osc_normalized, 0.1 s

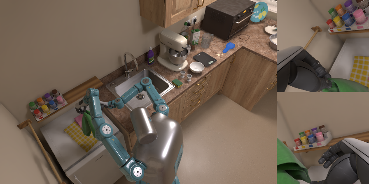R 599 -88 1113, 43 80 -42, 90 -39 19, 42, tips 15 18 124, 21 75 125, 4 76 125. L 605 -3 1223, 4 3 -100, -80 -59 -5, 0, tips 14 -40 125, 21 -52 126, 4 -50 126. Base. Camera -193 579 2399, 32 -58 -75, -91 -41 -6

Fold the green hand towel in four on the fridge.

[0.005, 0.005, -0.010, 0.000, 0.000, 0.000, 0.12, 0.000, 0.000, 0.000, 0.000, 0.000, 0.000, 0.000, 0.000, 0.000, 0.000, 0.000, 0.000, 0.000, 0.000, 0.000, 1.00, 0.000, 0.000, 0.000, 0.000, 0.000, 0.000, 0.000, 0.000, 0.000, 0.000, 0.000, 0.000]
